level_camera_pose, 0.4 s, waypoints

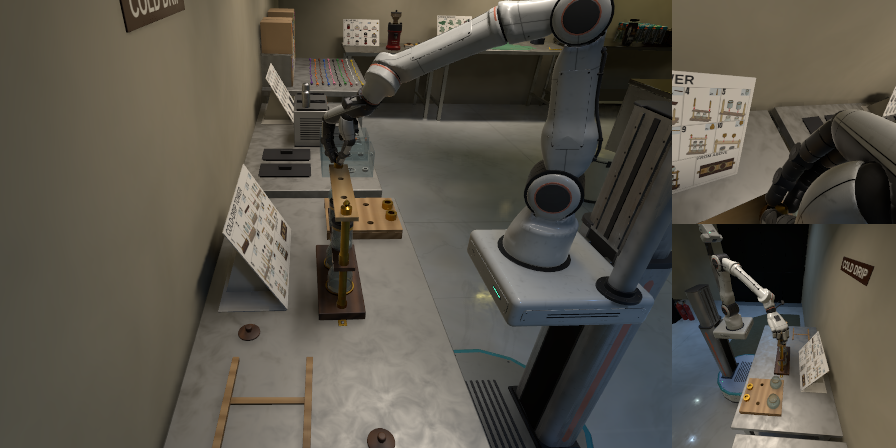R 21 483 1148, -1 100 1, -67 -1 74, 6, tips 26 54 174, 32 79 175, 8 85 177, -15 61 79, -31 59 72. Base. Camera 840, 2 53 85, 100 -3 0
R505621537499600501433499574006t500500500i500500500m500500500r500500500l500500500 B500500500

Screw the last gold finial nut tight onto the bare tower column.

R506622537500600500458500591001t500525490i499491497m500483492r500501500l501500500
